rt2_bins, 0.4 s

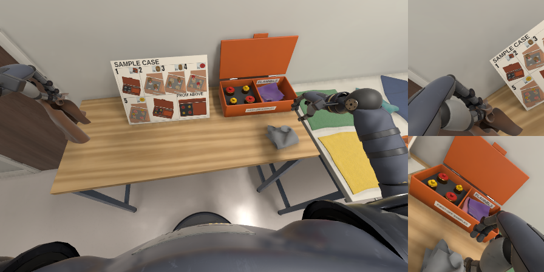R 481 -445 1028, 9 7 -99, 100 0 9, 35, tips 15 22 124, 24 72 125, 6 72 125, -10 40 66, -21 39 59. L 507 368 1204, 26 0 -97, -97 0 -26, 0, tips 15 -42 124, 25 -52 126, 6 -54 125, -10 -43 56, -22 -42 51. Base. Head -8 58. Camera 118 -10 1526, 52 -7 -85, -14 -99 0

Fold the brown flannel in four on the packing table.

0 124 170 137 178 130 131 158 128 128 128 128 128 128 128 128 128 128 128 128 128 128 128 126 97 129 128 128 128 255 128 128 128 128 128 128 128 128 128 128 128 128 128 128 128 128 128 128 128 128
